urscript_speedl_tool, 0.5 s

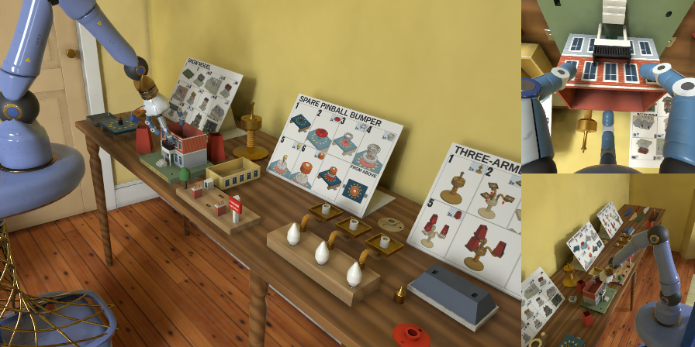R -295 557 1440, 32 91 26, -25 -18 95, 86, tips 0 -51 147, 44 25 147, -44 25 147. Base. Camera 701, 2 44 90, 100 -4 0

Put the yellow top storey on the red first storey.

speedl(in_tool([-0.130, -0.084, -0.037, 0.07, 0.26, -0.60]), a=5)
rq_move(27)
set_thumb([0.000, -0.029, 0.001])
set_index([0.025, 0.014, 0.001])
set_middle([-0.023, 0.014, 0.001])
set_base([0.000, 0.000, 0.000])
